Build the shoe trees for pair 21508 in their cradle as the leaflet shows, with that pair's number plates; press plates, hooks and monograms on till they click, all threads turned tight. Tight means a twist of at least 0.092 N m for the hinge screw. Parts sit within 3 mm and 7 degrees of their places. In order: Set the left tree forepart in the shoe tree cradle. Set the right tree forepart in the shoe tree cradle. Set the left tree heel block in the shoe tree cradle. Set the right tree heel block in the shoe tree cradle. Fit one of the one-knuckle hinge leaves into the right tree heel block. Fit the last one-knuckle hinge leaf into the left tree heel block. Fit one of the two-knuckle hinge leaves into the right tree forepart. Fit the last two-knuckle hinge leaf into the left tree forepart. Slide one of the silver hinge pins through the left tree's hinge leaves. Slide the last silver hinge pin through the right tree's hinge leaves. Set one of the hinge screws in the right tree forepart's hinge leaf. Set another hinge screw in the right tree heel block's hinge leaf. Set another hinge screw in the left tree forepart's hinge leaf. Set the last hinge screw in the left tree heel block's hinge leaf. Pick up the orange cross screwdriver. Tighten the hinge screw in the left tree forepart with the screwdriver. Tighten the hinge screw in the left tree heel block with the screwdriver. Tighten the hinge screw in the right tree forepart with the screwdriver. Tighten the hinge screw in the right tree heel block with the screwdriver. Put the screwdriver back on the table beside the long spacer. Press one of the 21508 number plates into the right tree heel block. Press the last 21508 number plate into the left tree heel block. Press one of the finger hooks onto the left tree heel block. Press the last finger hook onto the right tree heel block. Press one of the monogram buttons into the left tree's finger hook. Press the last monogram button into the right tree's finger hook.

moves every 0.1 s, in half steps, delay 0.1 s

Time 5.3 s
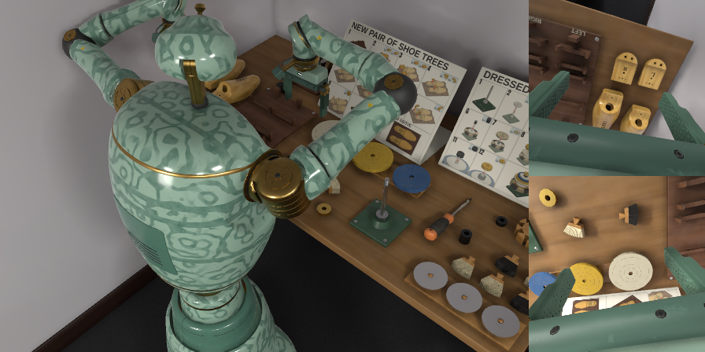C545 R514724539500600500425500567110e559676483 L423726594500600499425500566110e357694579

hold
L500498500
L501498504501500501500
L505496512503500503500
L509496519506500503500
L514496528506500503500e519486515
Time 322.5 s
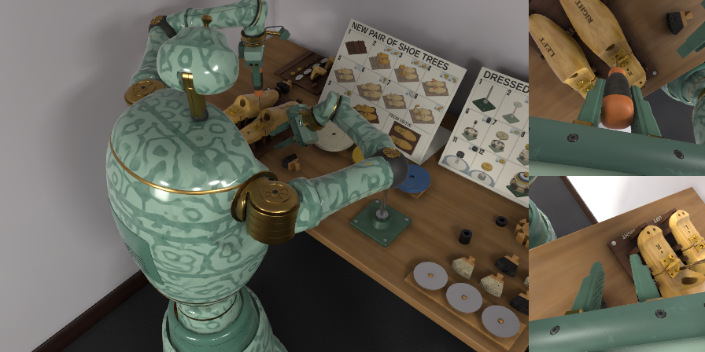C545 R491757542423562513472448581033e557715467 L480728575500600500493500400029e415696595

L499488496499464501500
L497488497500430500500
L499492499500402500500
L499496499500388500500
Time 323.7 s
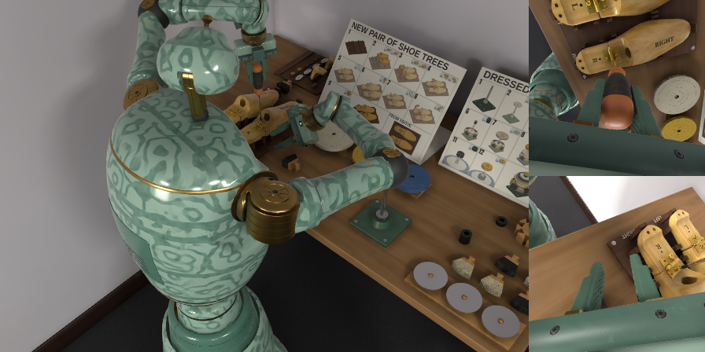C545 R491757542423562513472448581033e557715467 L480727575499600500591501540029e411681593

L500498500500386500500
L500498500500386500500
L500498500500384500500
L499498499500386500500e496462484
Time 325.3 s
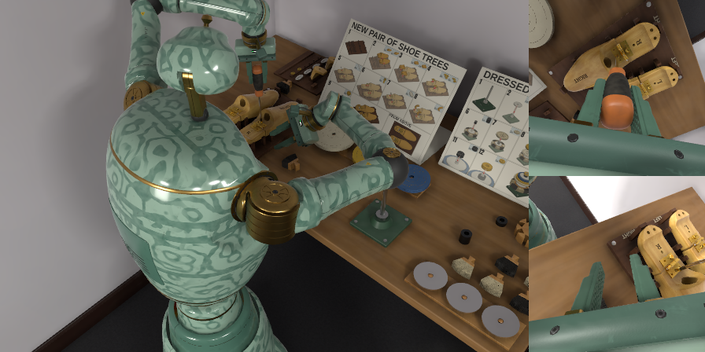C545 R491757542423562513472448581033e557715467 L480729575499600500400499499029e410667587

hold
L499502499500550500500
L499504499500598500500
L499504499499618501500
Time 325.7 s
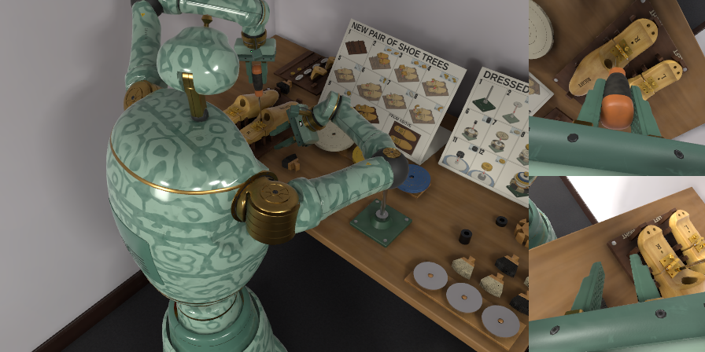C545 R491757542423562513472448581033e557715467 L480729575500600500402500521029e409668588

L500504500499620501500
L499504499500622500500
L499504499500622500500
L499504499500622500500
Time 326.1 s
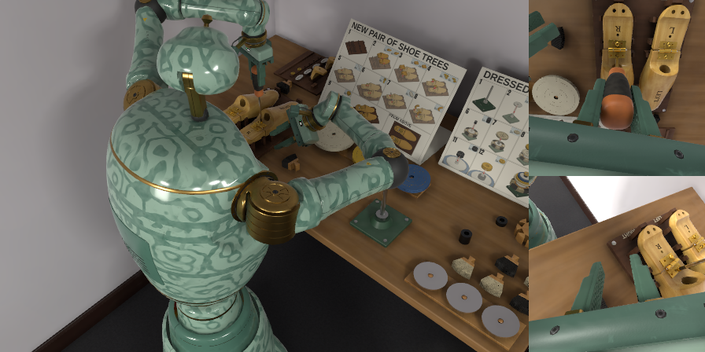C545 R491757542423562513472448581033e557715467 L480729575499600500453499588029e410675591

L499504499499622501500
L499504499499620501500
L499504499500620500500
L499504499499622499500
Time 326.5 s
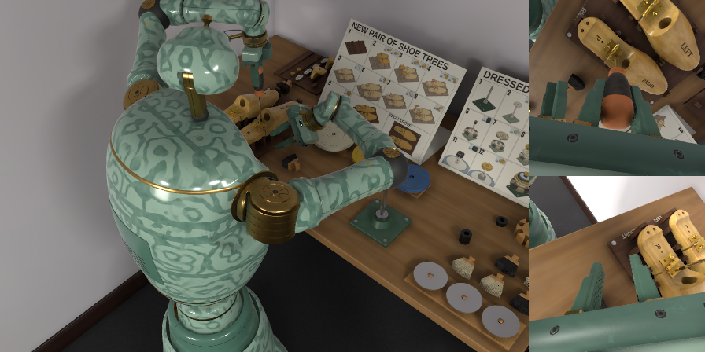C545 R491757542423562513472448581033e557715467 L480729575499600500537500593029e411681593

L499504499497622500500
L499504499499622501500
L499504499500622500500
L499504499499622499500
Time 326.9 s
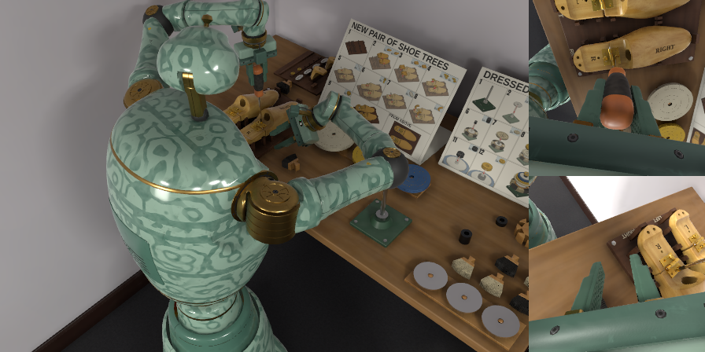C545 R491757542423562513472448581033e557715467 L480729575499600501595501531029e412687594

L497504500497620500500
L499504499497622500500
L499504499500622500500
L497504497500620500500e504518502
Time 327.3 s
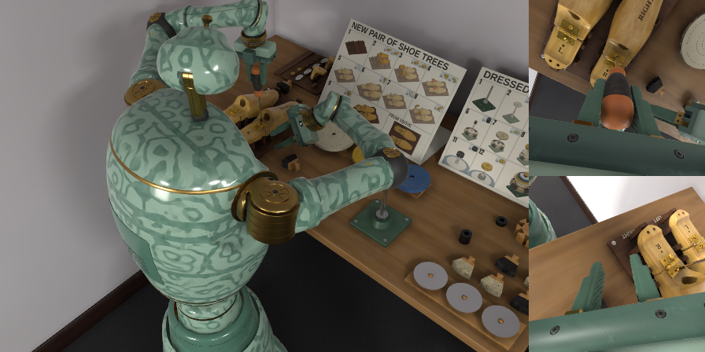C545 R491757542423562513472448581033e557715467 L480729575499600500585501447029e414693595

L499504499499622501500e501510501
L499504499499622501500e503504500
L499502499499614501500e500500500
L499502499499574501500
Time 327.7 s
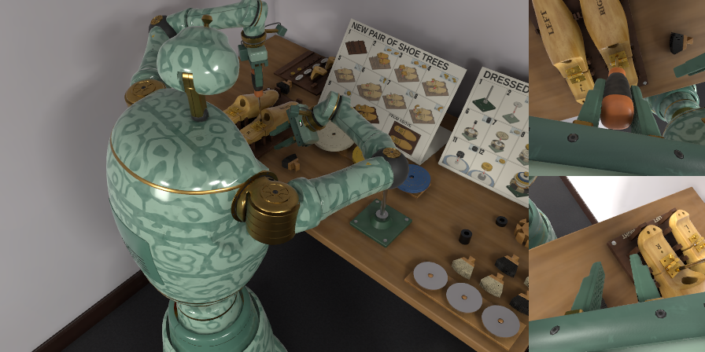C545 R491757542423562513472448581033e557715467 L480729575499600501515501401029e415696595

L499502499499530501500
hold
hold
L499494499499484501500
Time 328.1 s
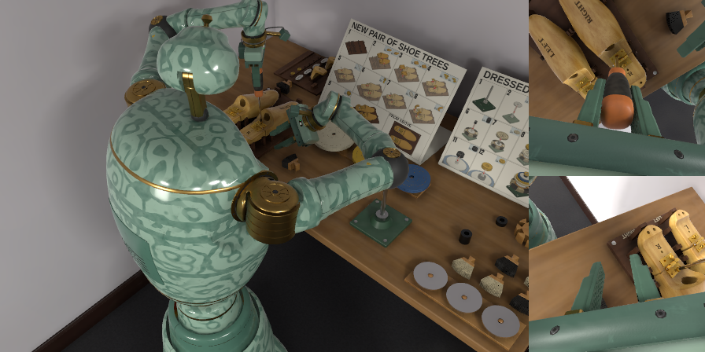C545 R491757542423562513472448581033e557715467 L480729575499600500492500400029e415696595

L499488499499464501500
L497488497500432500500
L497492497500402500500
L499496499500388500500
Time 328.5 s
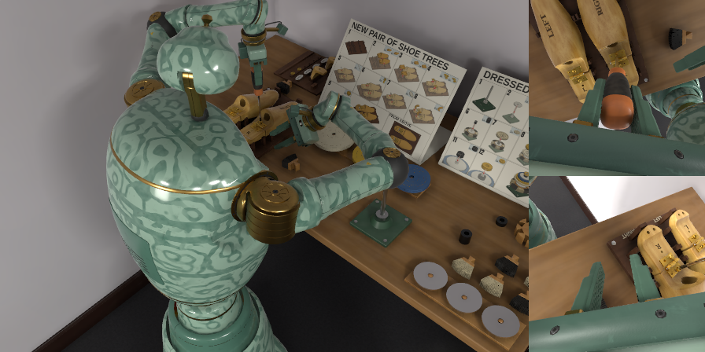C545 R491757542423562513472448581033e557715467 L480727575499600500529500404029e414693595

L500498500500384500500
L501498499500386500500
L499498499501386501500
L499498499501384501500
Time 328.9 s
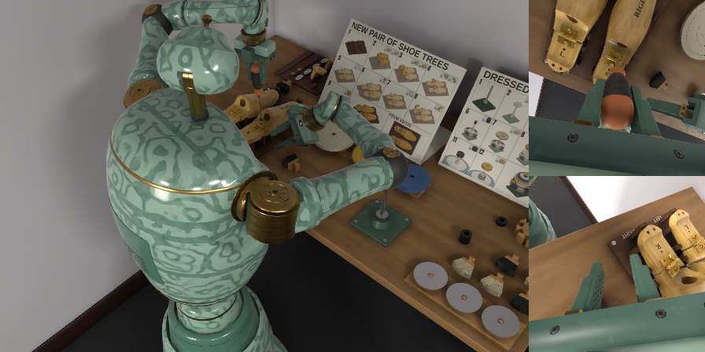C545 R491757542423562513472448581033e557715467 L480727575499600500590500457029e412687594

L499498499500384500500
L501498499500386500500
L500498500500384500500
L500498500501384501500
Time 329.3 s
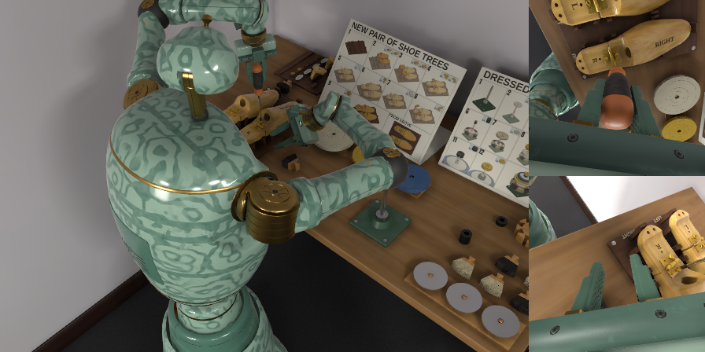C545 R491757542423562513472448581033e557715467 L480727575499600500592501540029e411681593

L499498499501386501500
L500498497500384500500
L499498499500384500500e495464486
L500498500500384500500
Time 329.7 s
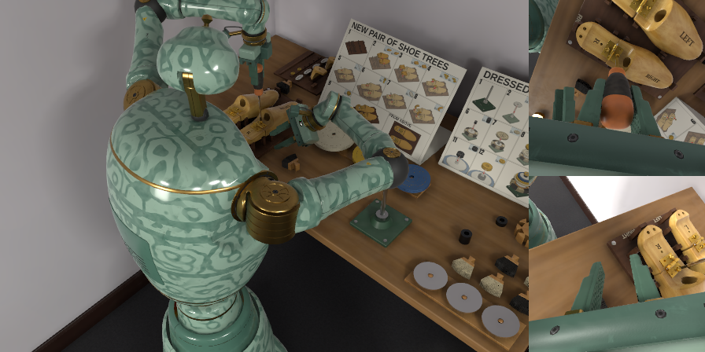C545 R491757542423562513472448581033e557715467 L480727575499600500531501595029e410675591

L500498500501384499500
L500498500501386499500
L499498499500386500500e501476489
L499498499500386500500e500488494
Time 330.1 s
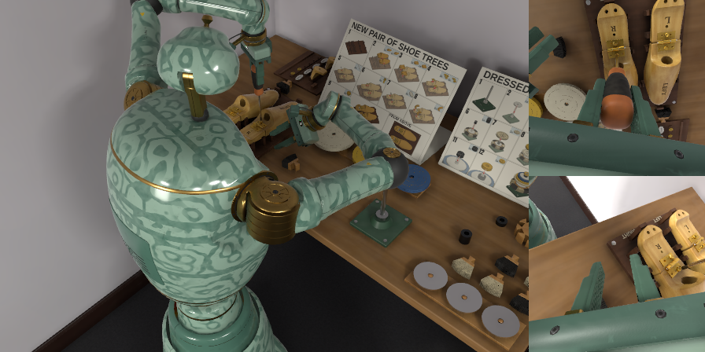C545 R491757542423562513472448581033e557715467 L480727575499600500449500586029e409667587

L500498500500384500500e500494497
L500498500500386500500e500500500
L500500500500392500500e500506503
L499508499500432500500
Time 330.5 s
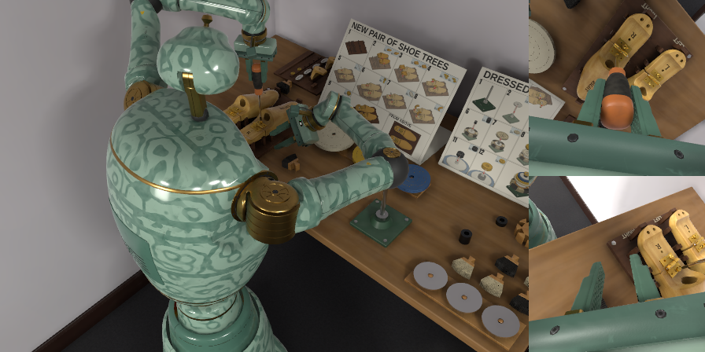C545 R491757542423562513472448581033e557715467 L480727575499600500402499520029e410666587

L499512499500474500500
L499510499
hold
L499502499500500500500
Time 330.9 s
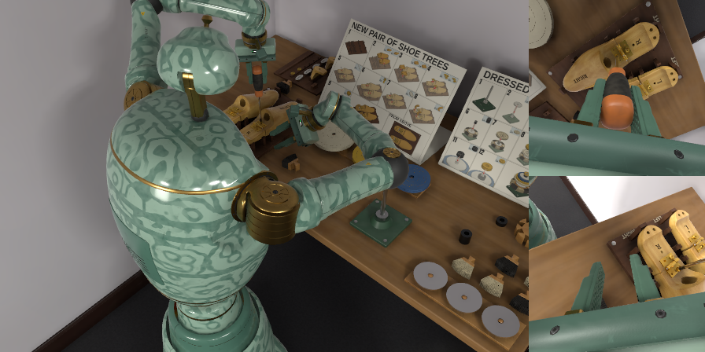C545 R491757542423562513472448581033e557715467 L480729575499600500400499499029e410667587

hold
L499502499500508500500
L499502499500548500500
L499502499500592500500
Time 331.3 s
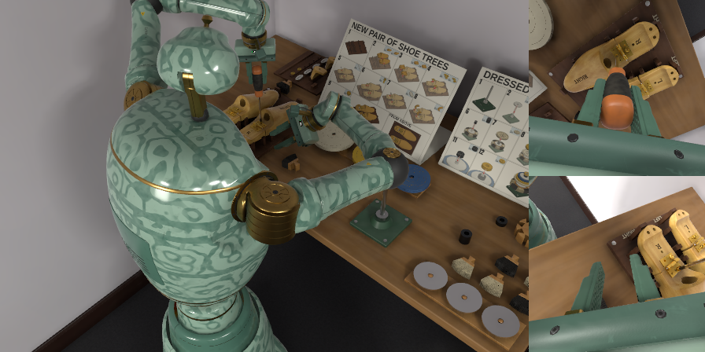C545 R491757542423562513472448581033e557715467 L480729575499600500400499505029e410667587

L500502500499616501500
L500502500499622501500
L499502499500622500500
L499502499499622499500
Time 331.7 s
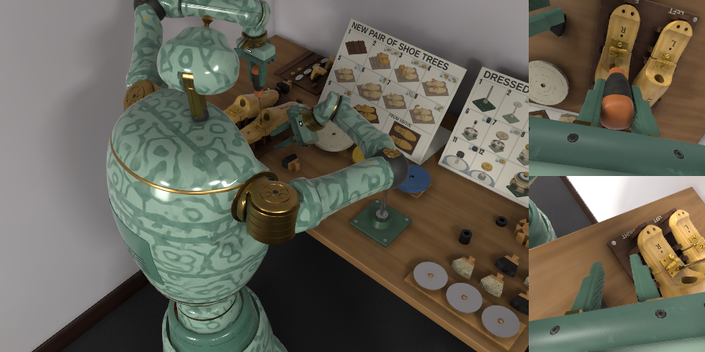C545 R491757542423562513472448581033e557715467 L480729575499600500435499576029e410673590

L499502499499622499500
L499502499500622500500
L499502499500620500500
L499502499500620500500
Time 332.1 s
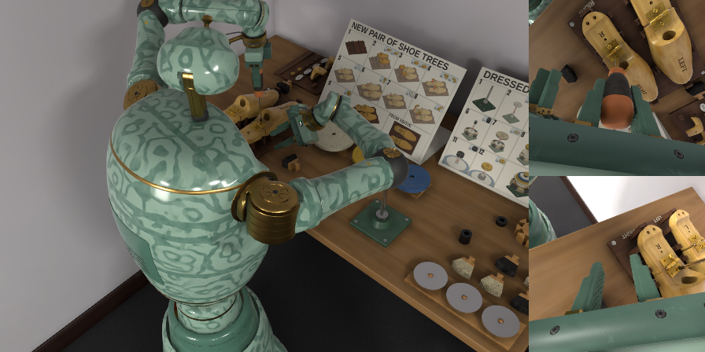C545 R491757542423562513472448581033e557715467 L480729575499600500517500599029e411679592

L499502499499620499500
L499502499497622500500
L499502499499622501500
L500502497500622500500
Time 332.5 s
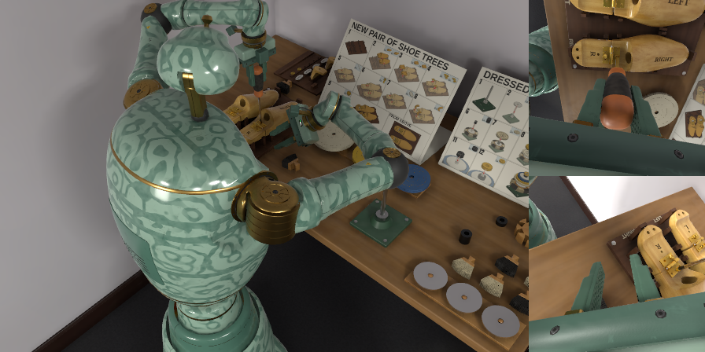C545 R491757542423562513472448581033e557715467 L480729575499600500586501551029e412685594

L497502497499622499500
L499502499499620499500
L499502499497622500500
L500502497499622501500
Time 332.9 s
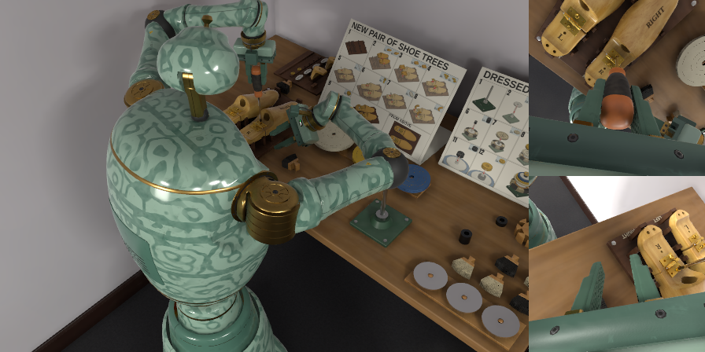C545 R491757542423562513472448581033e557715467 L479729575499600500594501467029e413691595

L500502497499622499500
L499502499499622499500e503512500
L499502499497622500500e497502500
L499502499497612500500e500504500
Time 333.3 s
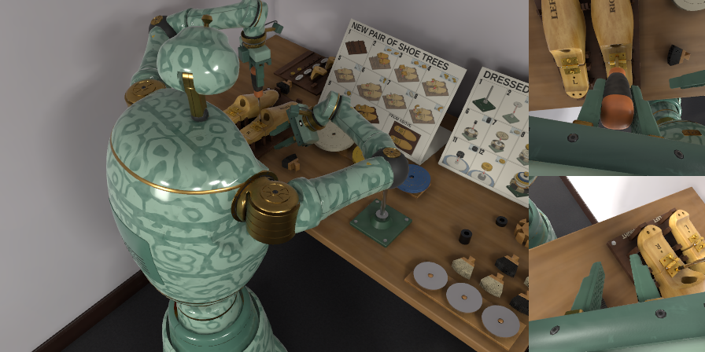C545 R491757542423562513472448581033e557715467 L480729575499600500535501406029e415696595

L500502497499572501500
hold
hold
L499502499499500499500
